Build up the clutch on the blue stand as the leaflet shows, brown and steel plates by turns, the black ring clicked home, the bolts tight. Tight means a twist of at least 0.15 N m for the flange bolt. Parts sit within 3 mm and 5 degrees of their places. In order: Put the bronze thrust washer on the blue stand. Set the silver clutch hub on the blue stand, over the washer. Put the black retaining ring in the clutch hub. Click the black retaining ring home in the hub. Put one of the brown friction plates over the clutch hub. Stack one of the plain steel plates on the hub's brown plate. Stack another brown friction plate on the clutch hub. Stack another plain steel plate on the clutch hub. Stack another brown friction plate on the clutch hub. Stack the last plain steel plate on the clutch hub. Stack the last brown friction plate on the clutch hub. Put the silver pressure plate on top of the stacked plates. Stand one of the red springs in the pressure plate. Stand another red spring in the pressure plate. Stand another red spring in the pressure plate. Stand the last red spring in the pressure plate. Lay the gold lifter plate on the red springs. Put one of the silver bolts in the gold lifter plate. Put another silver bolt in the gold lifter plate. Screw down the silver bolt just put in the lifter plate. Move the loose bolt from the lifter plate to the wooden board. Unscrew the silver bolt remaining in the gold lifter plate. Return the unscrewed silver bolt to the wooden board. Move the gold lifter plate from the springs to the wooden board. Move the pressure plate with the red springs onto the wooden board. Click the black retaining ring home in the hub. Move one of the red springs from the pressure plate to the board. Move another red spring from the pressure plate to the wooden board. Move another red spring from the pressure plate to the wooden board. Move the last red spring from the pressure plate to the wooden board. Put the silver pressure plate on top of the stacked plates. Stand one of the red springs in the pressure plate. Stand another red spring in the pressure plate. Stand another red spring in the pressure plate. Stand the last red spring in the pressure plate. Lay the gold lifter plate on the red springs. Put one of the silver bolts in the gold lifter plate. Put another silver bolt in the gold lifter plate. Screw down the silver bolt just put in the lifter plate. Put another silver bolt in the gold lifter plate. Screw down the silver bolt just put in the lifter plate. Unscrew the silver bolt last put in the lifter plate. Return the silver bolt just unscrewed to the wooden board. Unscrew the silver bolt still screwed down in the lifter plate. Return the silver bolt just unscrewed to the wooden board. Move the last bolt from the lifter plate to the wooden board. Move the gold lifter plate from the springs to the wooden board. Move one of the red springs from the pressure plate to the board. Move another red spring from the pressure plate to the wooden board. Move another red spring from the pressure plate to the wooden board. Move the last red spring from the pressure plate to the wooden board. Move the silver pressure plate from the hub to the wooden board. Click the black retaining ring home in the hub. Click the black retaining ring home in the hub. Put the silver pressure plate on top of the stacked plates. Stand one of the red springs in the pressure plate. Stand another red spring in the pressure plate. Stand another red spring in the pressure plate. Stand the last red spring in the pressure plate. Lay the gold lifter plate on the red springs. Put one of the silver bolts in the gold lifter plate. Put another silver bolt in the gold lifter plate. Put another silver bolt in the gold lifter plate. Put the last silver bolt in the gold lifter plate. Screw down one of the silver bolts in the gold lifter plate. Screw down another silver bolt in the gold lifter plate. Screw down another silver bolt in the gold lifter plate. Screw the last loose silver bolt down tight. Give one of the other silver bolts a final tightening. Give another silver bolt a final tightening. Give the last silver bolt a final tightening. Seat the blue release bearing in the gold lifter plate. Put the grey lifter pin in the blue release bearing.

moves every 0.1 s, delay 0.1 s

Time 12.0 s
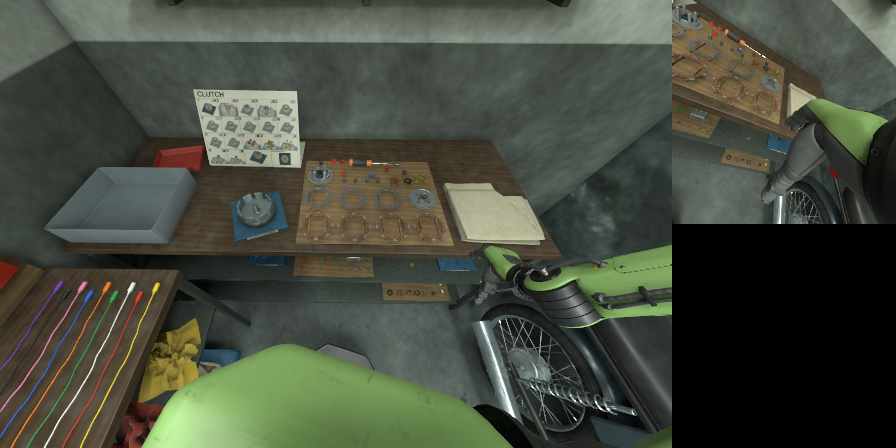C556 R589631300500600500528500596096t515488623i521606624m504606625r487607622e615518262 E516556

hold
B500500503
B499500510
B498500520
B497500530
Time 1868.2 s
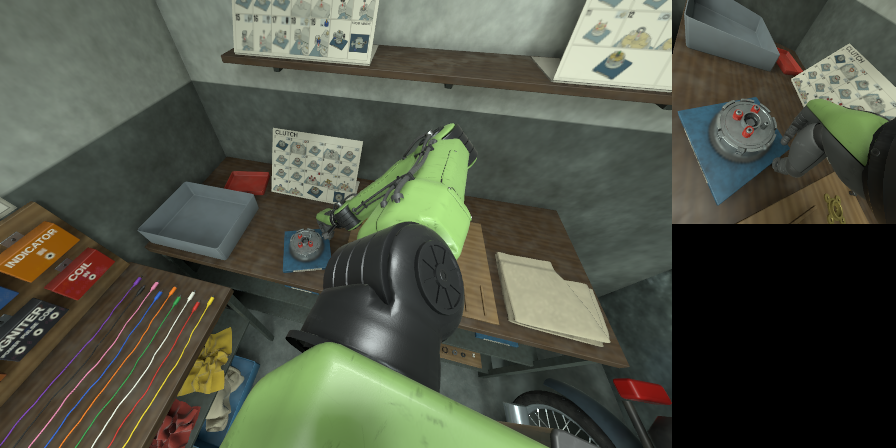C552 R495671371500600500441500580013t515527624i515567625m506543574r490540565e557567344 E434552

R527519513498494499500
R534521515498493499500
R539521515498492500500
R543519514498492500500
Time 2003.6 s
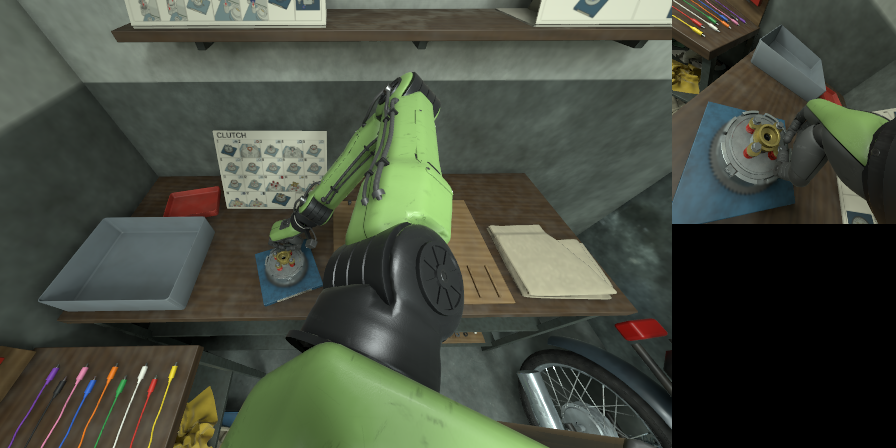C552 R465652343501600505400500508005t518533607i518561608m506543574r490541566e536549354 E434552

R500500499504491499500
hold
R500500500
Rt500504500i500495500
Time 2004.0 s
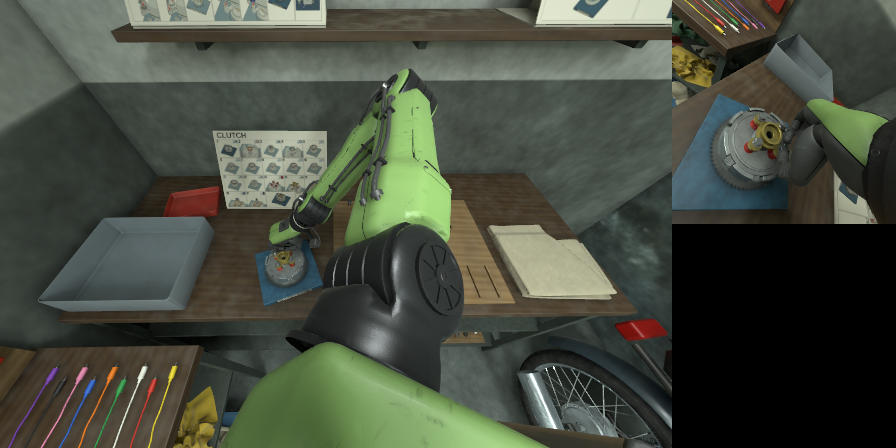C552 R465652342501599510400502497005t518533607i518561608m506543574r490541566e534548354 E434552

Rt500505500i501494500
hold
Rt500498499i501494499
Rt500499498i500498498
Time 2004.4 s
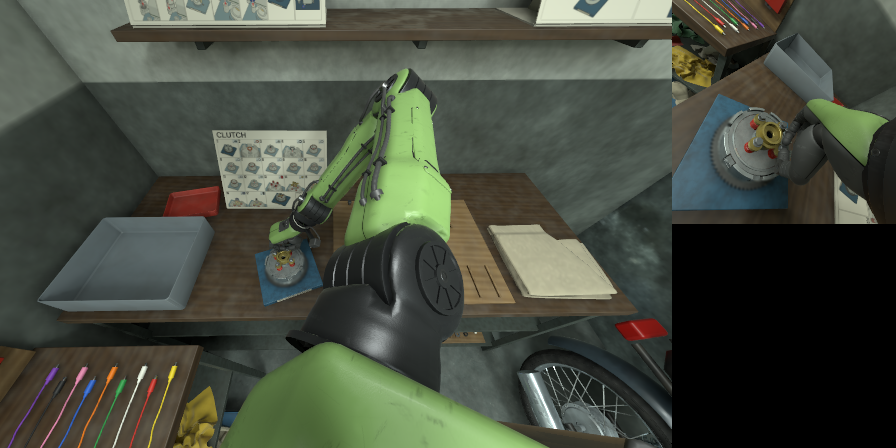C552 R465652342501599510400502497000t517535607i519557609m506543574r490541566e534548354 E434552

Rt501502498i501496497m500500499r500500498
Rt501504498i501496497m500500497r500500497
Rt501505498i501495497
Rt501506498i501494497m500500497r500500497
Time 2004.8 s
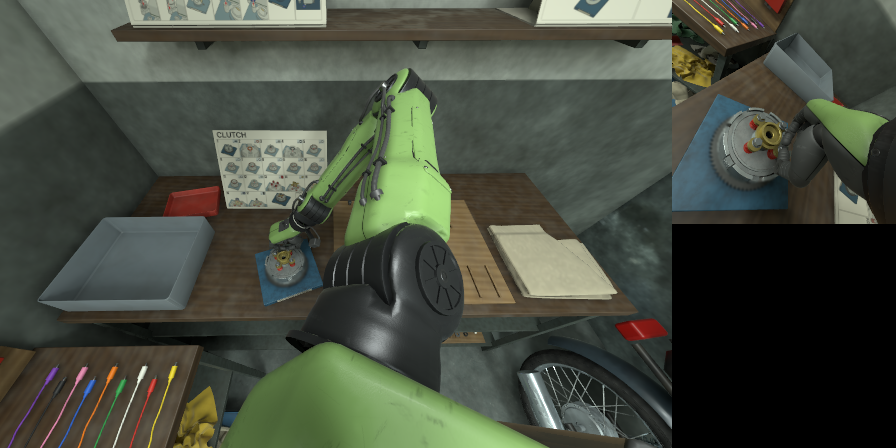C552 R465652343501599510400502497000t518535606i519555608m506544572r490541564e534548354 E434552

R500500500497506501500i501493496m500500497r500500497
R501500500494512502500t500507497i501492496m500500497
R501500500493515502500t500508497m500500497r500500497
R501500500493516501500
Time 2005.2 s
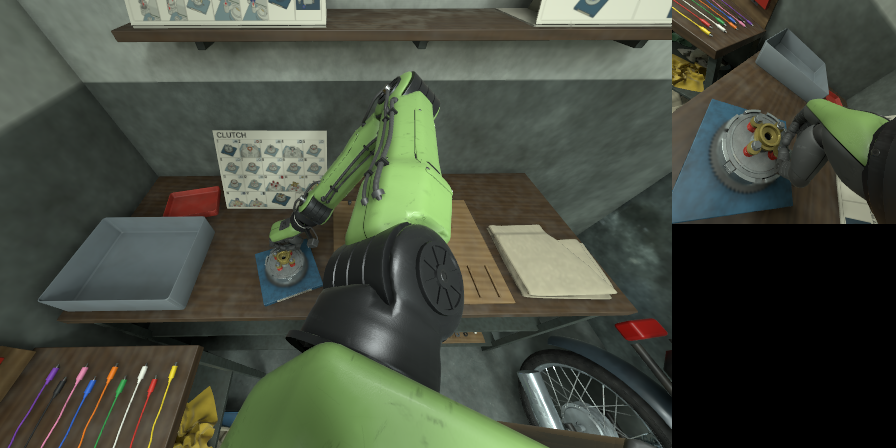C552 R465652342500600504400500509000t518535606i519555608m507544568r490541561e536549354 E434552

R501500500494516500500i502491495m500500497r500501497
R500500500494515499500
R500500500496515497500t501507496m500500497r500501498
R501500500498516494500
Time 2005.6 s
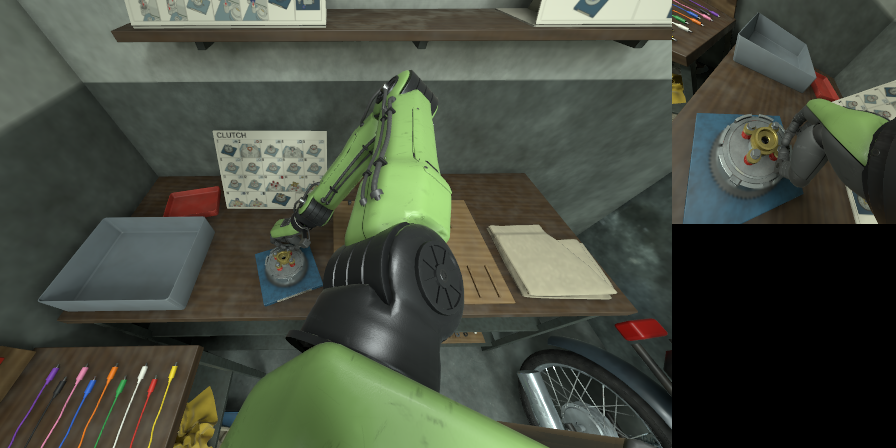C552 R465652342501600495405502531000t518535607i520555609m507544565r490542557e535548354 E434552

R500500499501516494500
R500500499502515496500m500501499r500501499
R501500499503516498500
R502500499503516499500
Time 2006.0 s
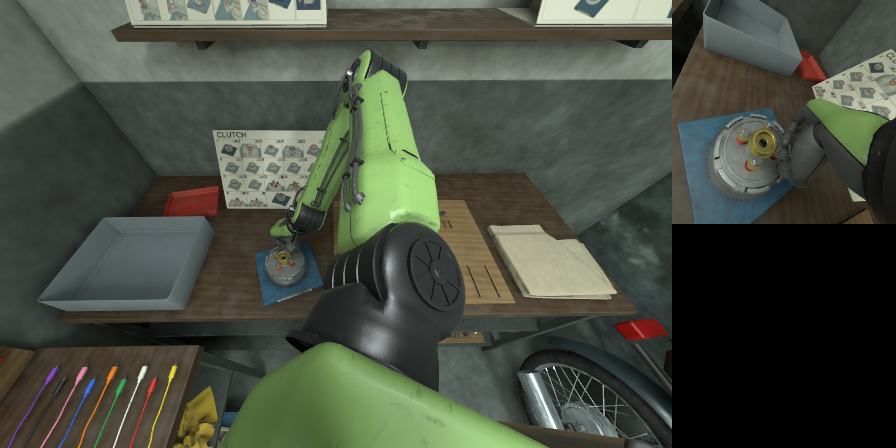C552 R466652343506600495416508553000t518535606i520555608m507544563r490542556e520542355 E434552

R501500499503515501500
R501500499502515503500
R501500499499516504500
R501501499497515506500
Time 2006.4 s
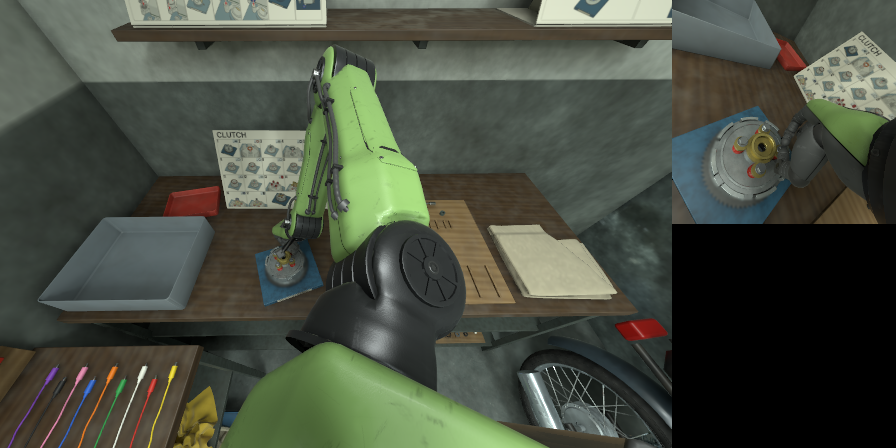C552 R466652343503600497430504572000t518535606i520555608m507545563r490543556e507539355 E434552

R502501499495515506500
R501501499494514506500t500506497i500494497
R501500499496509504500t500502499i500498499
Rt500499500i500501500
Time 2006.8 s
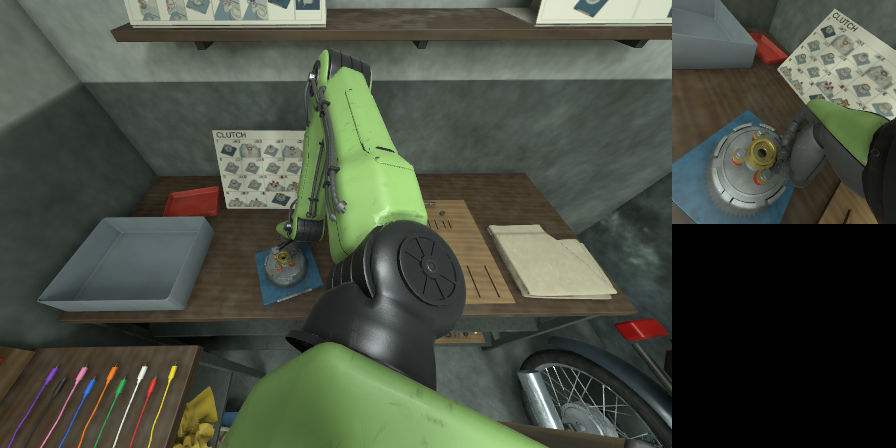C552 R466652342492599491447504585000t518535606i519555608m507545563r490543556e505540354 E434552

Rt500497500i500502500
Rt500495501i500504500
R500500500t500497500
Rt501500500i500504500m500500501r500500501
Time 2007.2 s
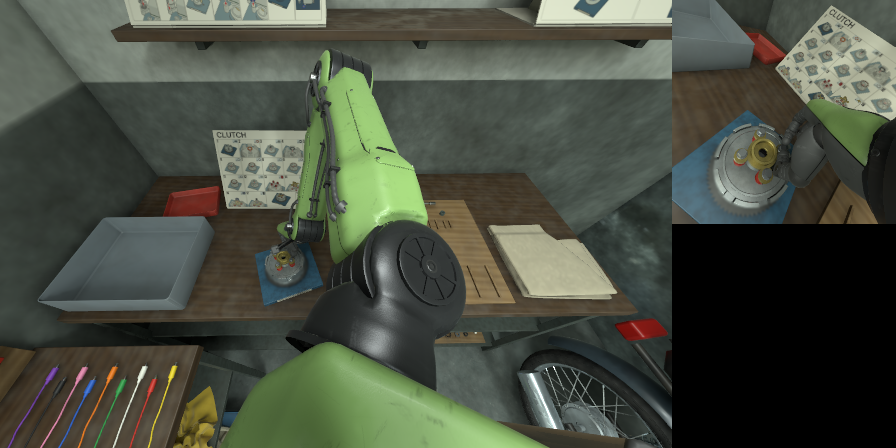C552 R466652342492599490448504585005t518531607i519558608m507545563r490543556e506541355 E434552

Rt500501500i499503500m500499505r500499505
Rt500501500m500498507r500497506
Rm500499507r500498507
Rm500500506r500499505
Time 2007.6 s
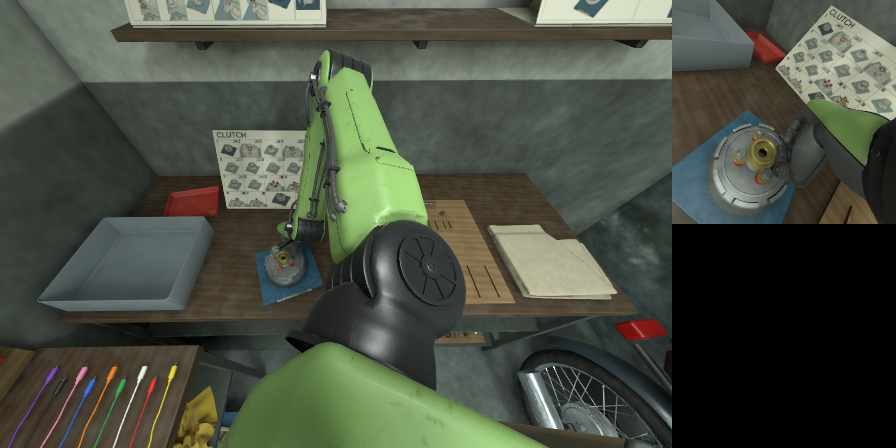C552 R466652342492599490448504585005t518532606i518561608m507543569r490541561e506541355 E434552

Rr500500504
Rm500501503
R500500500500499500500
R500500500502496498500
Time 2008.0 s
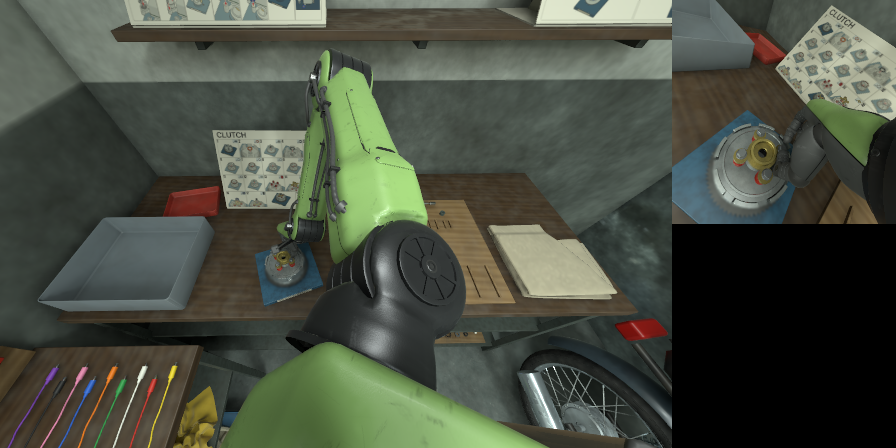C552 R466652342492599490447504585005t518532606i518561608m507544574r490540566e506540355 E434552

R499500500503493497500
R499500499504491496500
R499499499504490495500
R499499499504488495500
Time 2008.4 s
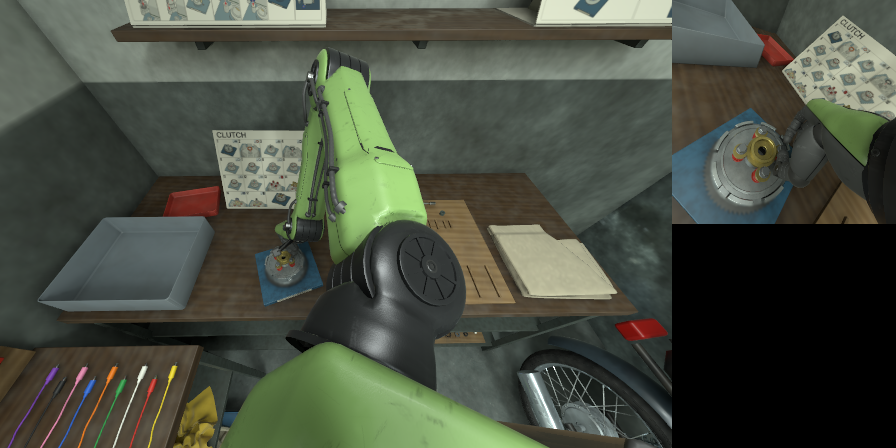C552 R466652342498600494439503579005t518532606i518561608m507544574r490540566e505540354 E434552

R499499500503485494500
R499500500500483495500
R499500500497482497500
R500499500496482500500
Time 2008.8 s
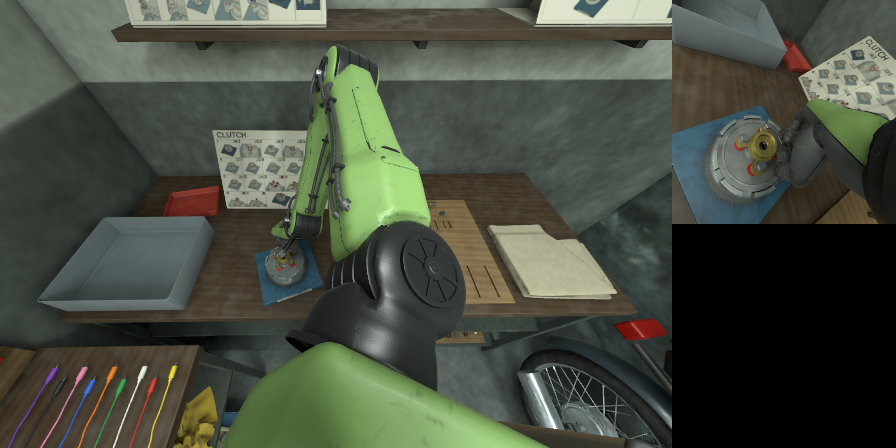C552 R466652342506600497422507563005t518532606i518562608m507544574r490540566e508539355 E434552

R500499500496483502500
R501500500498483504500
R500500500500483505500
R499500499503483505500
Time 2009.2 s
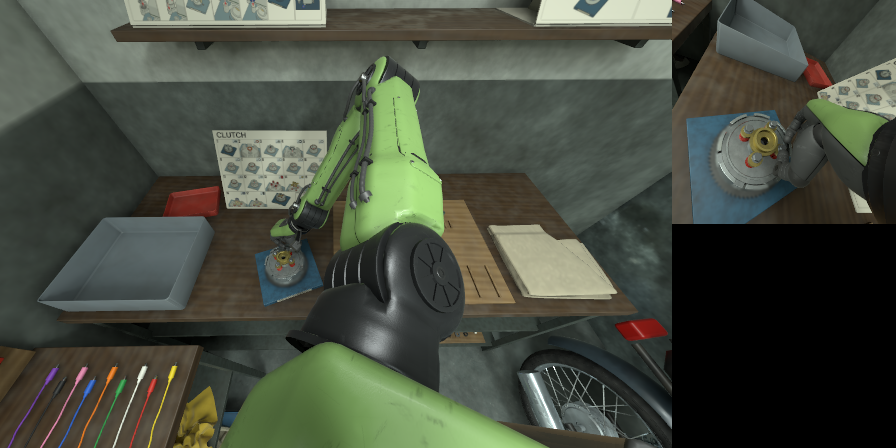C552 R466652342504600495409506540005t518532606i518562608m507544574r490540566e526544355 E434552

R499500498505482503500
R500500499507483501500
R499499499508483500500
R499499499508483499500
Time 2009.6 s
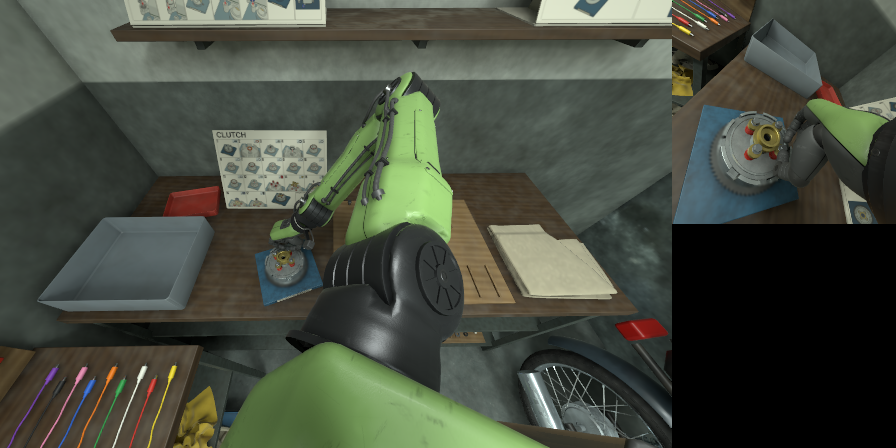C552 R466652342501600503401500515005t518532606i518562608m507544574r490540566e536549354 E434552

R500500499507484498500
R500500499504490498500
hold
R500500500500500500500
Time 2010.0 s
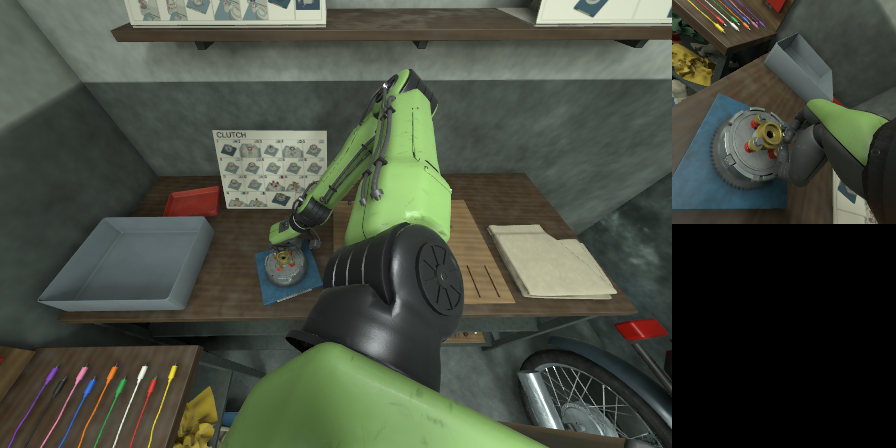C552 R465652342501599512400502497005t518532606i518562608m507544574r490540566e534548354 E434552

Rt500504500i500495499
Rt499505500
Rt500504500i501495500
Rt500502500i501495500
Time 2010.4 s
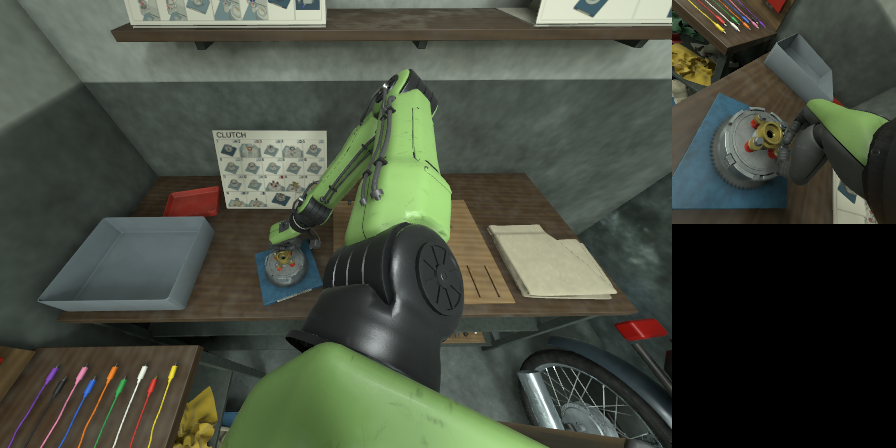C552 R465652342501599512400502497000t517536606i518557608m507544574r490540566e534548354 E434552

Rt500497500i500499500
Rt500500498i500498498m500500499
Rt501504497i501496497m500500497r500500497
Rt501507497i501494496
Rt501506497m500500497r500500497
Rt501507497i501492496m500500497r500500497
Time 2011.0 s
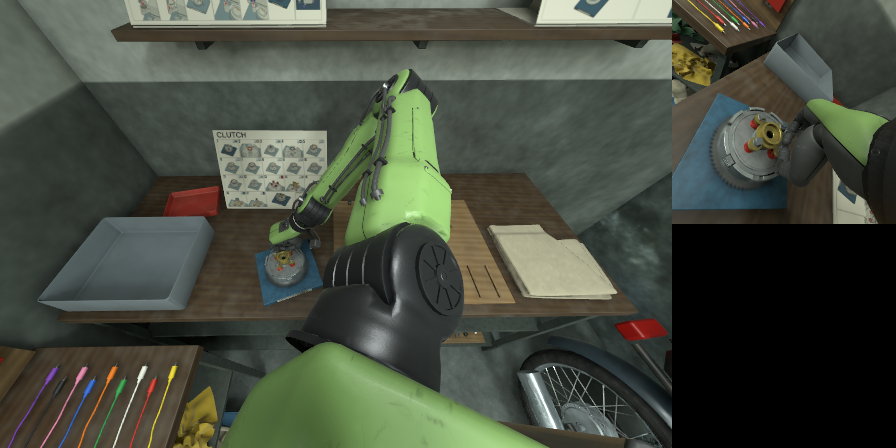C552 R465652342501599512400502497000t518535606i519556608m507544572r490540564e534548354 E434552

Rm500500497
Rm500500497r500500497
R500500500500501500500m500500497r500501497
R500500500497507501500
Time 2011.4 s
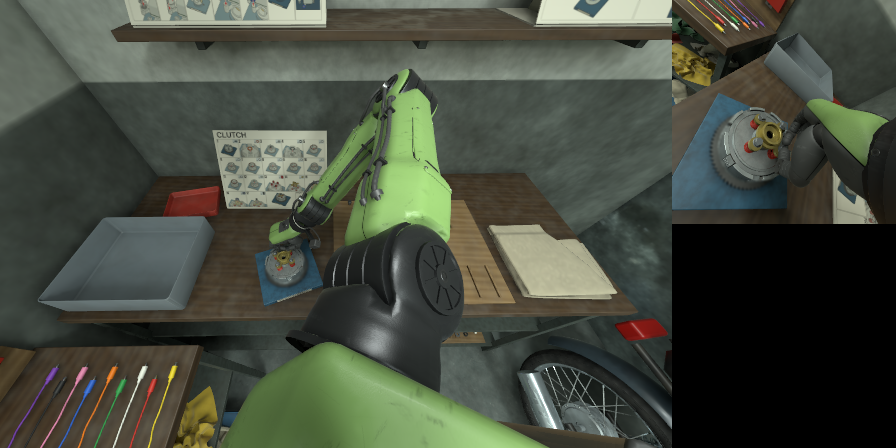C552 R465652342501599512400502497000t517535606i519556608m507544568r490540561e534548354 E434552

R501500501494513502500m500500497r500501497
R501500501493515502500
R501500501493516501500m500500497r500501498
R501500501493516500500
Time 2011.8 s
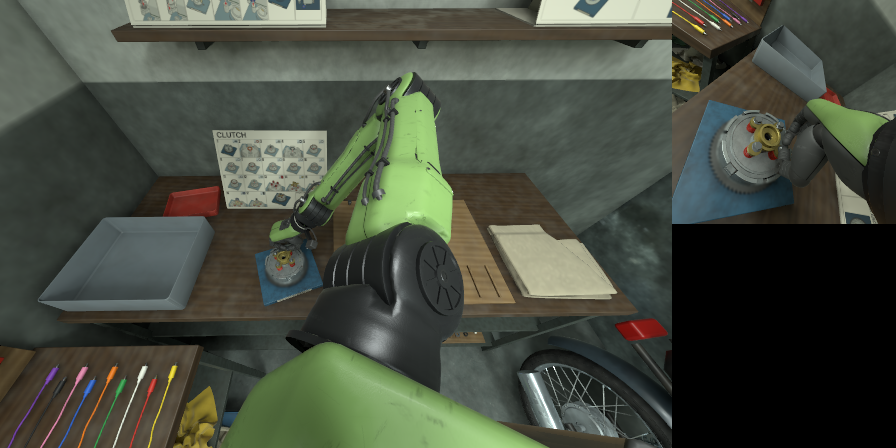C552 R465652342501600505401500512000t517535606i519556608m507544565r490541557e536549354 E434552

R501500500493516499500
R501500500495516497500
R501500500498516495500
R500500500501516495500
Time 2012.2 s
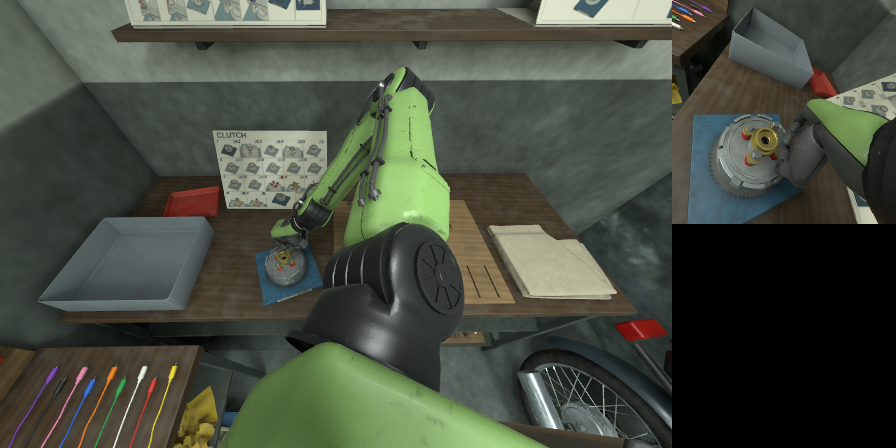C552 R466652342502600495407504536000t518535606i519556608m507544563r490542556e531547354 E434552

R500500499502516496500
R500500499503516498500
R501501499503516500500
R501501499503516502500
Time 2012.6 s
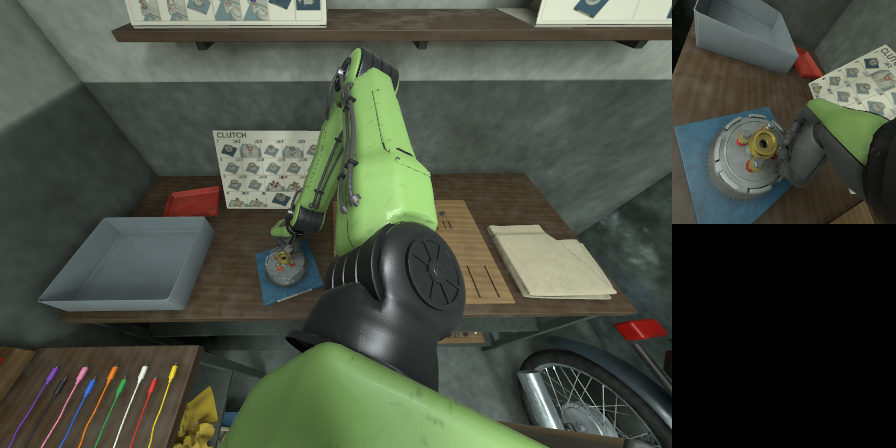C552 R466652342507600496419508558000t518535606i519556608m507544563r490542556e514540355 E434552

R501500499501516504500
R501501500498516505500
R502501500496514506500t500506497i501494497m500501500r500501500
R501500499497509504500t500502499i500498499m500501500r500501500
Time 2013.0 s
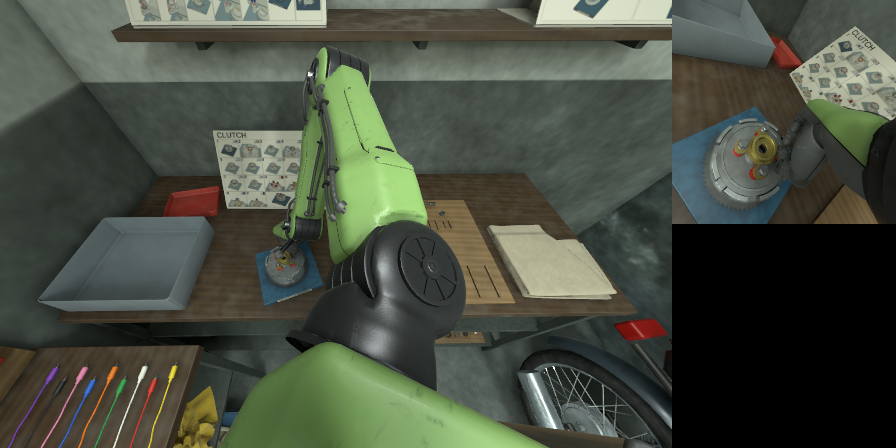C552 R466652342500600496435503576000t518535606i519556608m507544563r490542556e504540354 E434552

Rt500499500i500501500m500499500r500499500
Rt500498500i500502500m500499500r500499500
Rt500495502i499504500
R500500500t500498500
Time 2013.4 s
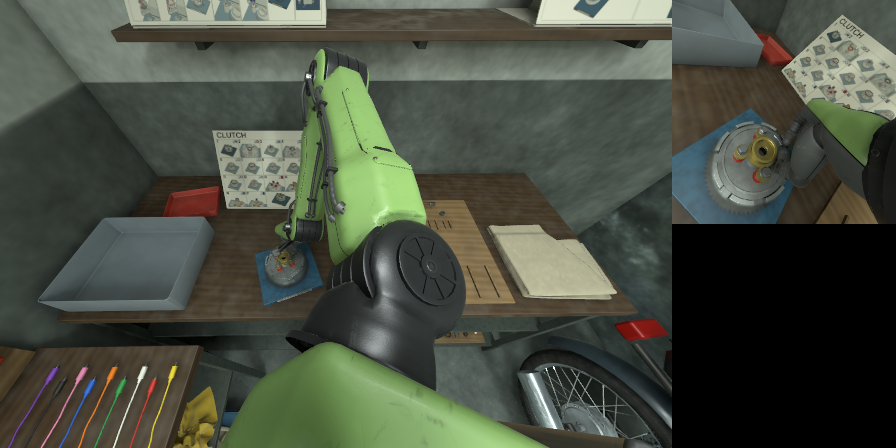C552 R466652342497600493441503581001t517535606i519557608m507544563r490542556e504540354 E434552

Ri499504500m500500505r500499504
Ri500502500m500499507r500498506
Rm500499507r500499508
R500500500m499500506
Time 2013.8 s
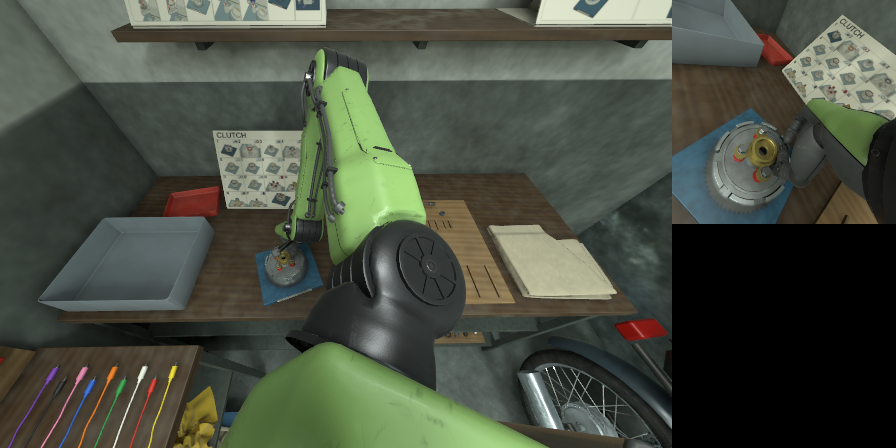C552 R466653342497600493441503580004t517533606i518561608m507543567r490541559e504540354 E434552

Rm499501504r500500504
Rm500501503
hold
R500500500501499500500m500500501
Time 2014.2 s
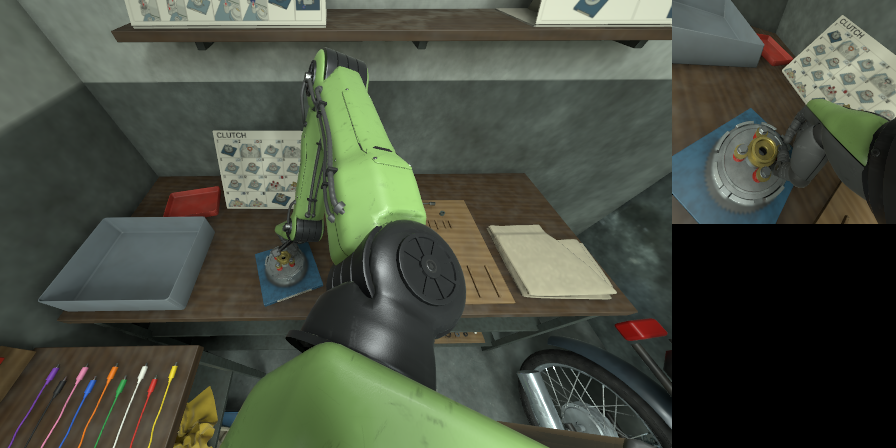C552 R466653342497600493441503580005t517533606i518561608m506544573r490540566e504540354 E434552

R500500500502493497500
R499500499504487495500
R499499500503484494500
R499500500500484495500
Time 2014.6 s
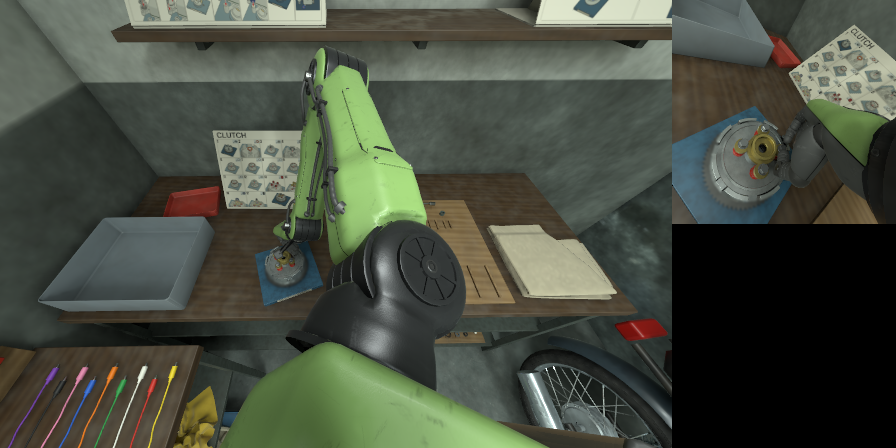C552 R466653342503600497431504572005t517533606i518561608m506543574r490540566e504540354 E434552

R500500500498484498500
R500500500497484499500
R500500500497484502500
R499499500497484504500
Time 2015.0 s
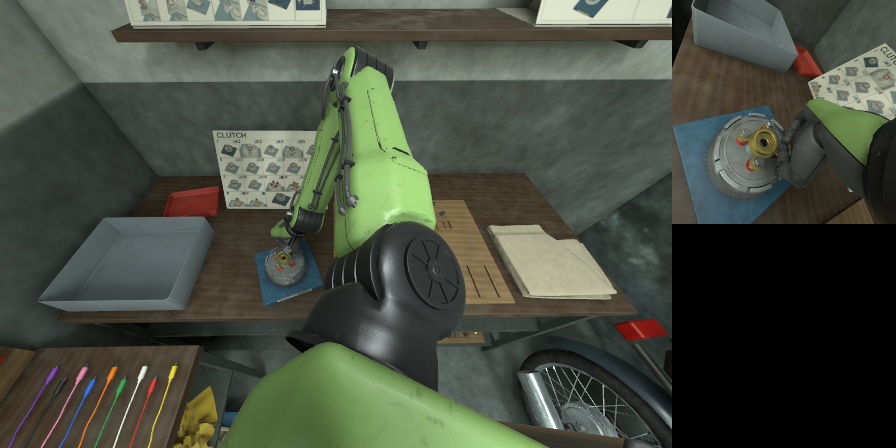C552 R466653342507600496416509553005t517533606i518561608m506543574r490540566e514540355 E434552

R500499500498484505500
R500500499500484505500
R500500499503484505500
R499500499505484503500
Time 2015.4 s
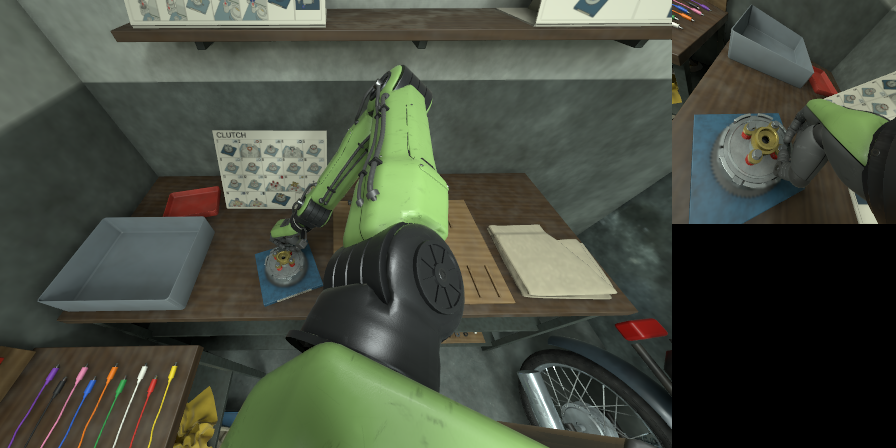C552 R466652342501600495405503531005t517533606i518561608m506543574r490540566e532547354 E434552

R499500499507484501500
R499500499507484499500
R499500499507485498500
R499500499506486498500
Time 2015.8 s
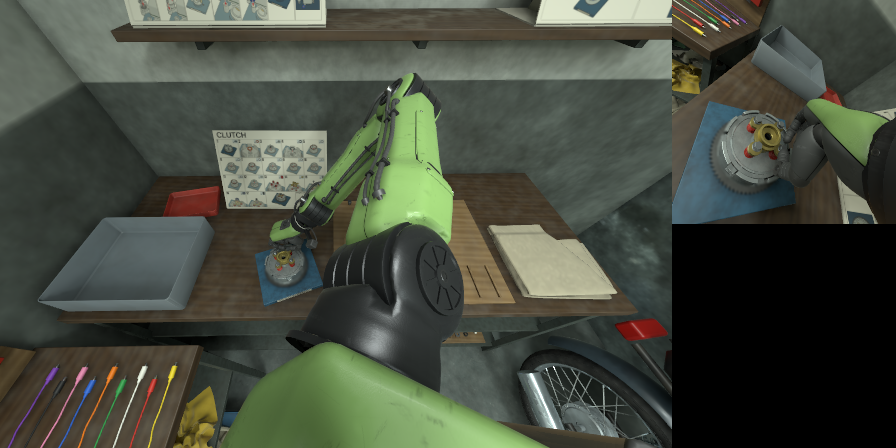C552 R465652342501600505400500508005t517533606i518561608m506543574r490540566e536549353 E434552

R500500499504491499500
hold
hold
Rt500504501i500496500
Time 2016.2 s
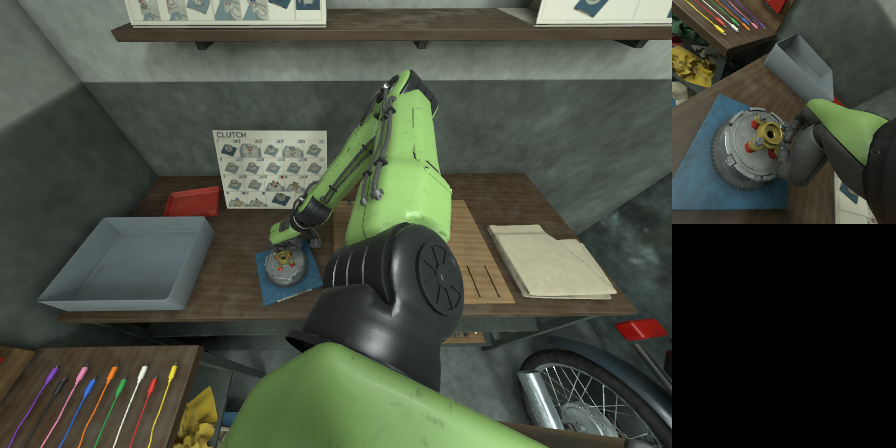C552 R465652342501599510400501497005t517533606i518561608m506543574r490540566e535548354 E434552

Rt500505500i500495500
Rt500504500i500495500
Rt500498500i501495500
Ri500499500
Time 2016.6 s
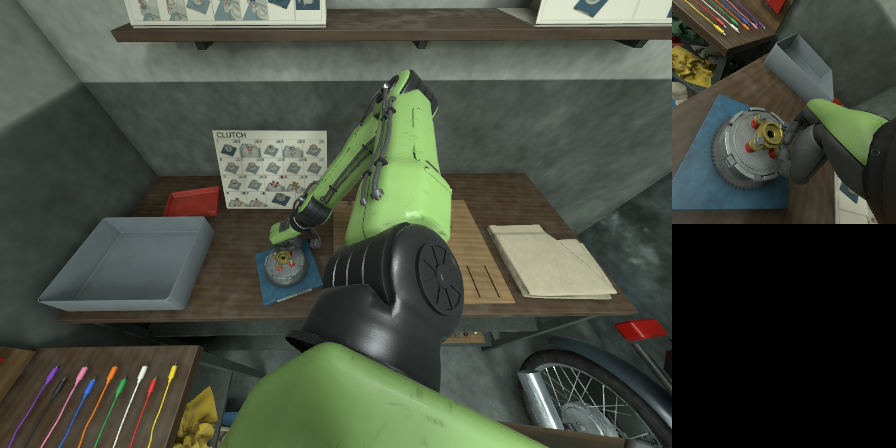C552 R465652342501599510400501497000t517536607i518557609m506543574r490540566e535548354 E434552

Rt501501498i501497497
Rt501504498i501496497m500500497r500500497
Rt501505498i501494497
R500500500500501500500t500505498m500500497r500500497
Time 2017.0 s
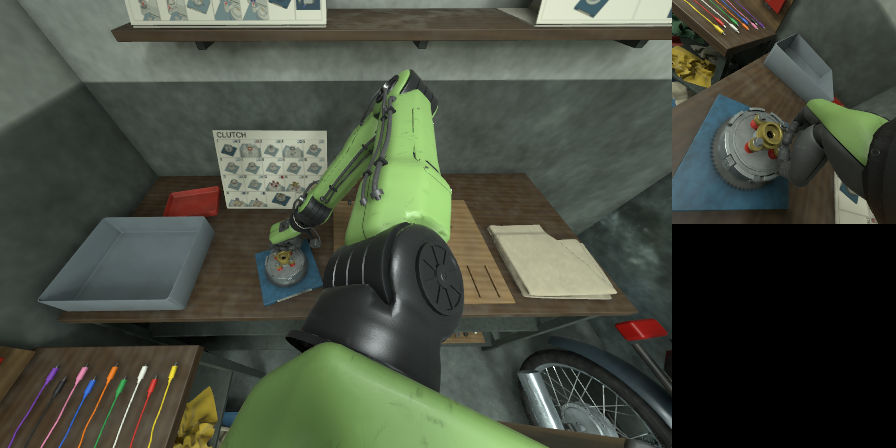C552 R465652342501599510400501497000t518535606i519556608m506544572r490540564e535548354 E434552

R500500500497506501500t500506498i501493497m500500497r500500497
R500500500495512502500t500507497i501492496m500500497
R501500501493515502500t501508496m500500497r500500497
R501500501493516501500i502491495m500500497r500501497
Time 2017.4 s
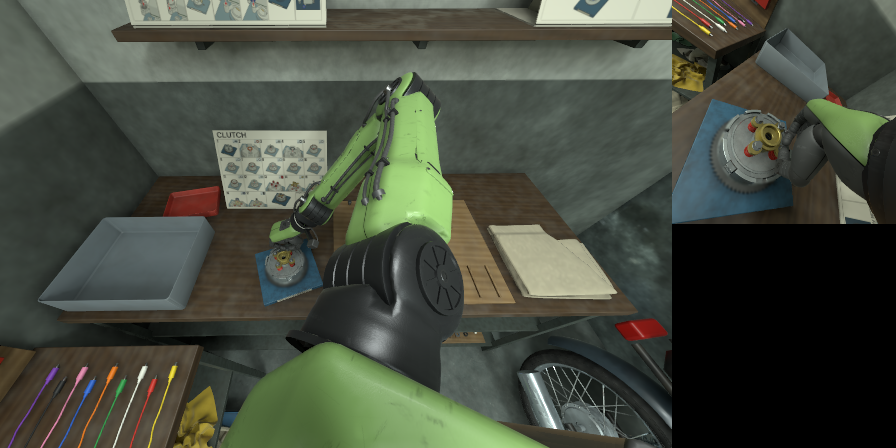C552 R465652342500600505400500509000t518535606i518556608m506544569r490540561e536549354 E434552

R501500501493515500500m500500497
R501500500494515499500
R501500500496516496500m500500497r500501498
R500500500498516494500
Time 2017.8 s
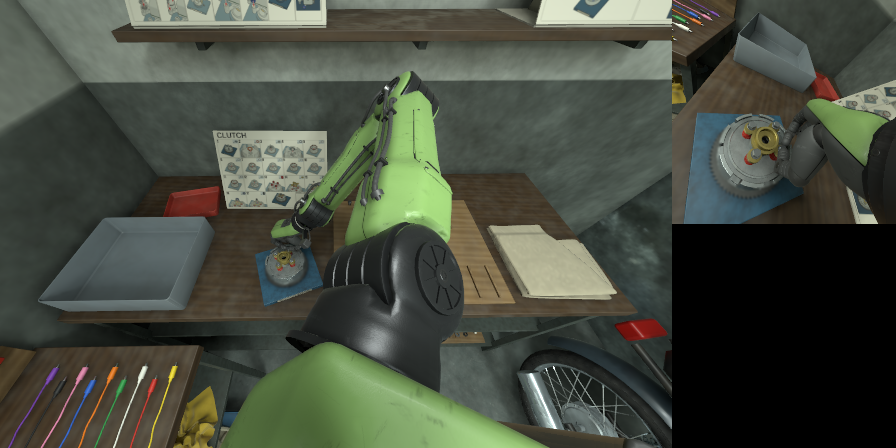C552 R466653342501600495405502532000t518535606i519556608m506544565r490541558e535549354 E434552

R500500499501515495500
R500500499502515496500m500501499r500501499
R501500499503516498500
R501500499503516499500
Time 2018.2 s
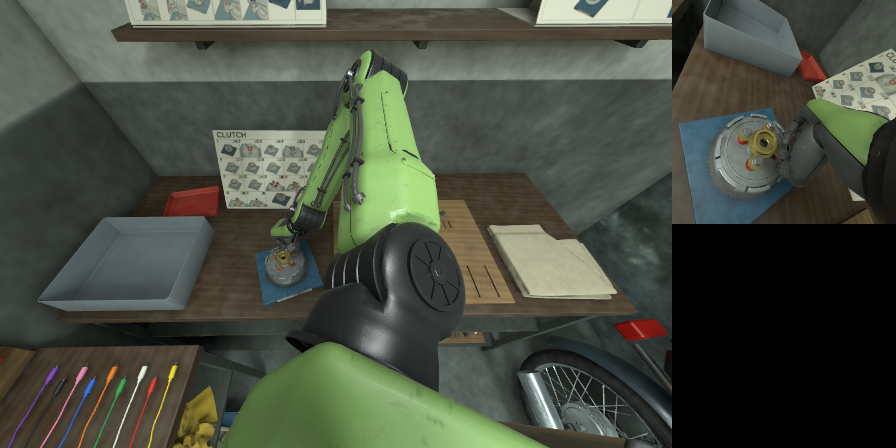C552 R466652342506600495416508553000t518535606i519556608m506544563r490543556e520542355 E434552

R501500499503515501500
R501500499502515502500
R502500500499515504500
R502501500497515506500
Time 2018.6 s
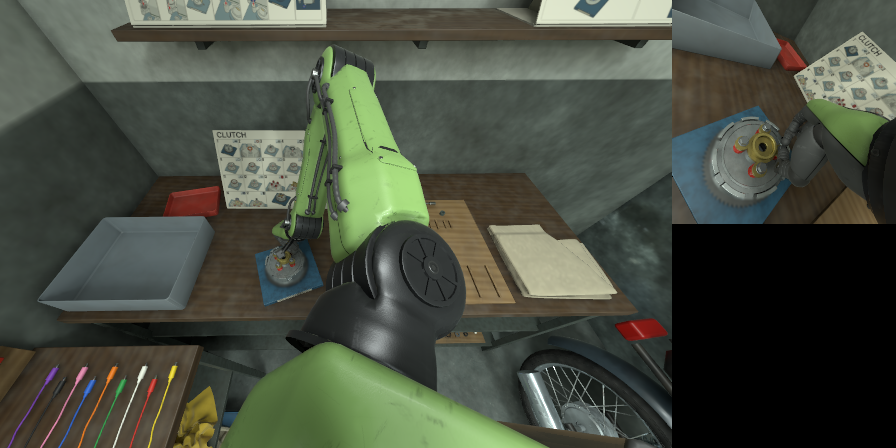C552 R466652342503600497430504571000t518535606i519556608m506545563r490543556e506539355 E434552

R502501500495516506500
R501501500494514506500t500506497i501494496
R501500500496509504500t500502499i500498499
Rt500499500i500501500
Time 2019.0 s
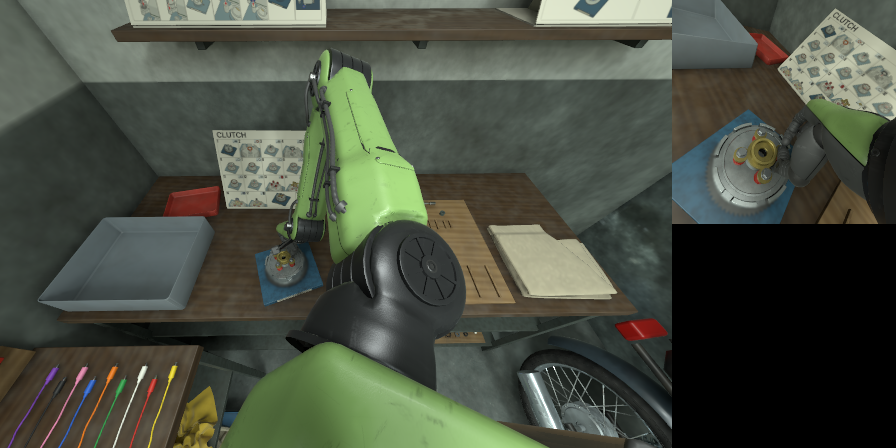C552 R466652342493599490447504584000t518535606i519556608m506545563r490543556e505540355 E434552

Rt500497500i500502500
Rt500495501i500504500
Rt500497500
R500500500t500499500i499504500m500499505r500498504
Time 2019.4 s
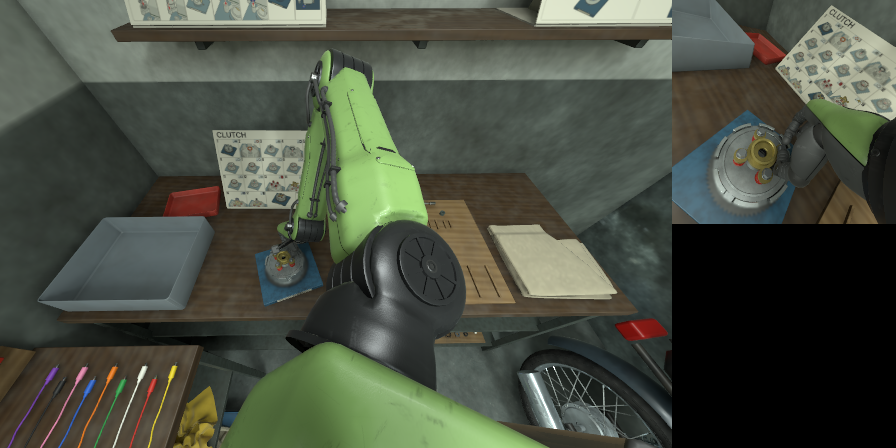C552 R466652342492599490448504585004t518532607i519559608m506545563r490543556e506541355 E434552

Rt500501500m500498507r500497506
Rm500498508r500497507
Rm500500506r500499506
Rm500501504
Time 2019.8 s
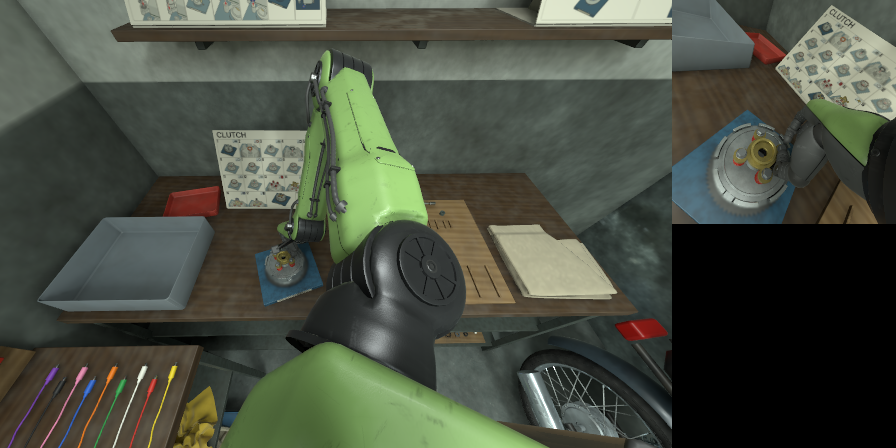C552 R466652342492599490448504585005t518532607i518562608m506542570r490540562e506541355 E434552

Rm500501503
Rr500501501
R500500500500499500500
R499500499502496498500r500500501
R499500499503493497500
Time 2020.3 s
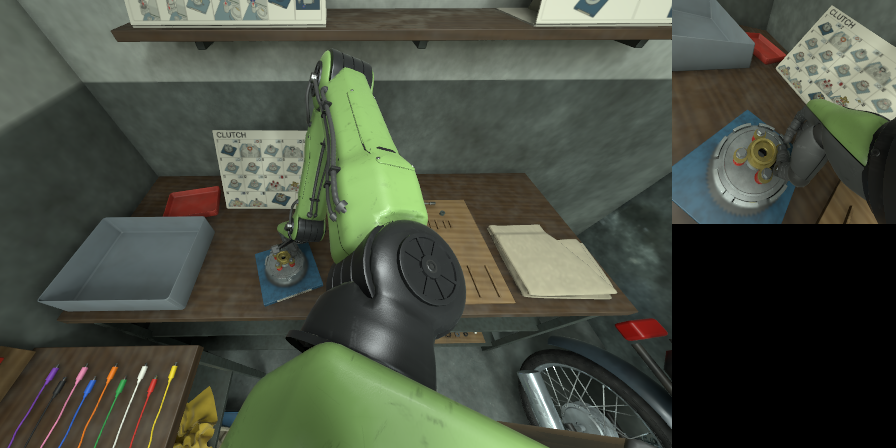C552 R466652342492599490447504585005t518533607i518562608m506543574r490540565e506541355 E434552

R499500499504491496500
R499500500504490496500
R499500500504488495500
R499499500503485494500
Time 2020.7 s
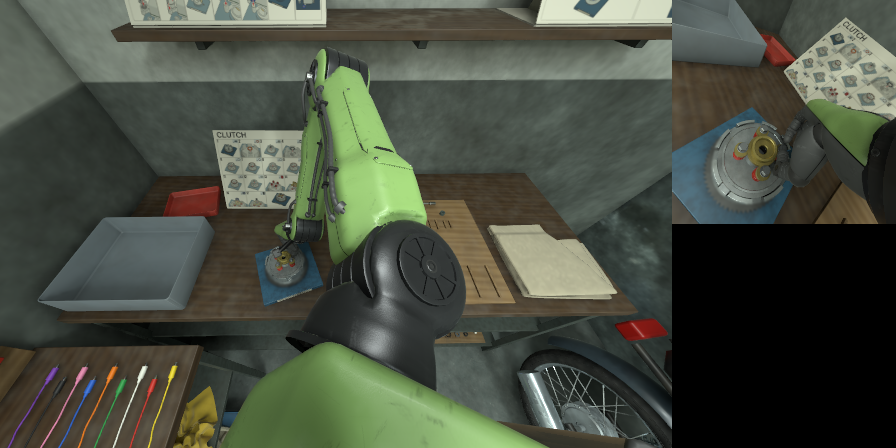C552 R466652342499600495437503578005t518533607i518562608m506543574r490540566e504540354 E434552

R499499500500483495500
R499499500497482497500
R500499500496482500500
R500500500496483502500
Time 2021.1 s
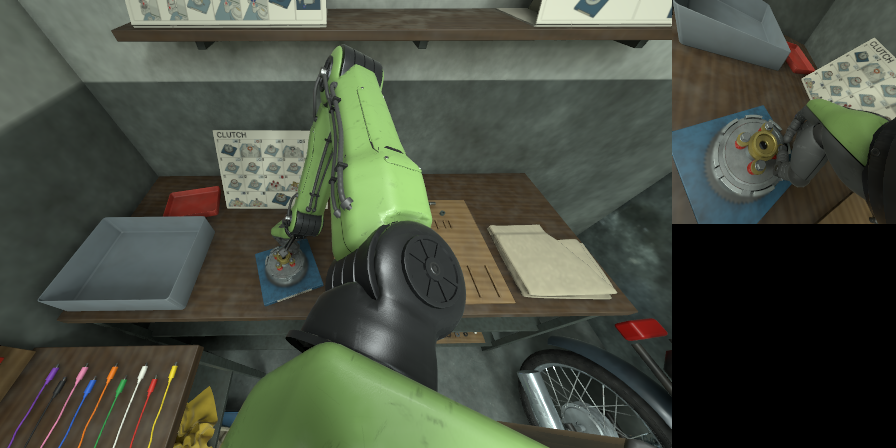C552 R466652342507600497420507560005t518533607i518562608m506543574r490540566e512540355 E434552

R500500500498483504500
R500500500500483505500
R500500499503483505500
R500500498505482504500
